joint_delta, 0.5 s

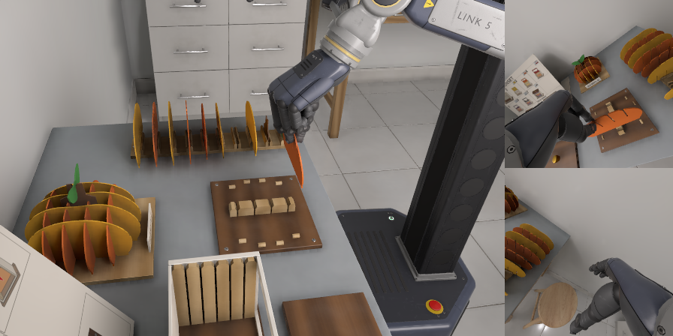R joints -47 41 46 110 -28 -98 -16, 500 -137 252, 0 0 -100, 100 0 0, 96, tips 15 -12 123, 21 106 124, 4 106 125, -13 107 122, -28 104 102. L joints 93 57 -93 119 40 -75 34, 409 334 177, -6 -2 -100, -98 -19 6, 0, tips 15 -39 125, 17 -52 126, 6 -45 64, -10 -41 58, -22 -41 52. Torso joints 617. Base. Camera 530 898 539, -8 -80 -60, -100 8 3

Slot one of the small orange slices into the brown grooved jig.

R500500500499500501501500 L633462324488360684503500t501493498i501506498m500500500r500500500l500500500 B500500500
